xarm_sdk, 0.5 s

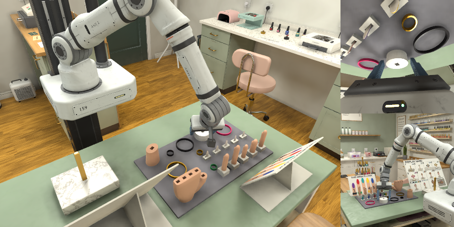R 486 302 893, -45 27 -85, -52 -86 0, 73. Base. Camera 975 -215 1478, -66 48 -58, 59 81 0
arm.set_servo_cartesian([485.5, 302.1, 893.0, 179.9, 32.0, -31.2])
arm.set_gripper_position(564)
base.move(0.0, 0.0, 0.0)

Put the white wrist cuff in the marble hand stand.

arm.set_servo_cartesian([486.4, 302.4, 890.2, 180.0, 31.9, -30.9])
arm.set_gripper_position(255)
base.move(0.0, 0.1, 0.0)
